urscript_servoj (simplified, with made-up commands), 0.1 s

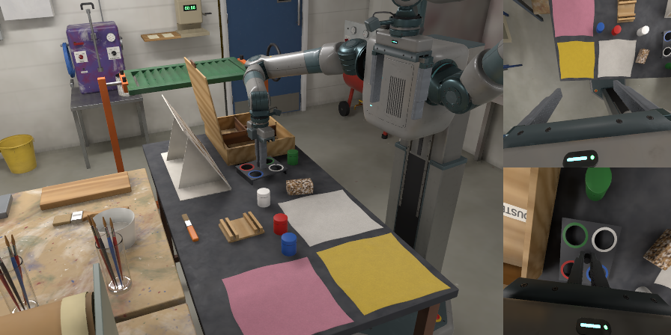R joints 67 61 -83 130 -107 87 65, 443 -300 40, 0 0 -100, -5 100 0, 15. L joints 170 46 -139 126 -41 82 -126, 370 273 441, 0 0 -100, 0 -100 0, 128. Torso joints 752. Base. Camera 1091 976 791, -38 -80 -47, -89 45 -4
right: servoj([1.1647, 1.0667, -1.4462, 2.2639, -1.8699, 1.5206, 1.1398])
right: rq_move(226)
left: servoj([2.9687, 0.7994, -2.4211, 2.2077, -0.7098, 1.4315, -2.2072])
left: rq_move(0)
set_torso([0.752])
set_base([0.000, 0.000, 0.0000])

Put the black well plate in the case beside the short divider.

right: servoj([1.1793, 1.0683, -1.4397, 2.2713, -1.8522, 1.5324, 1.1430])
right: rq_move(255)
